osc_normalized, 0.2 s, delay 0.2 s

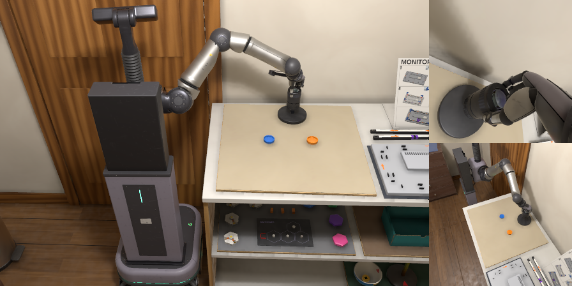R 252 -634 144, 0 0 -100, 87 -49 0, 35, tips 11 7 105, 13 71 106, 6 36 57, -8 34 51. Base. Camera -1313 -383 1174, 76 5 -64, 4 -100 -3

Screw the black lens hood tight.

[-0.001, -0.004, -0.001, -0.010, -0.009, -0.441, 0.51, 0.000, 0.000, 0.000, 0.000, 0.000, 0.000, 0.000, 0.000, -0.010, 0.000, 0.003, -0.009, 0.000, 0.000, 0.000]
